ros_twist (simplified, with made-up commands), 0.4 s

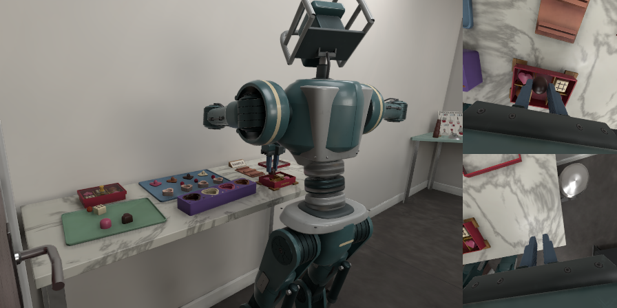R 366 -396 1000, 0 1 -100, 14 -99 -1, 13. L 361 -103 944, 0 0 -100, 15 -99 0, 30. Base. Camera -606 690 1331, 83 -50 -25, -51 -86 3

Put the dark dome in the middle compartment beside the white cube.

right_twist: {linear: {x: 0.000, y: 0.000, z: 0.000}, angular: {x: 0.00, y: 0.00, z: 0.00}}
right_gripper: {position: 0.013}
left_twist: {linear: {x: -0.005, y: -0.025, z: -0.006}, angular: {x: 0.00, y: 0.00, z: 0.00}}
left_gripper: {position: 0.029}
cmd_vel: {linear: {x: 0.000, y: 0.000}, angular: {z: 0.000}}
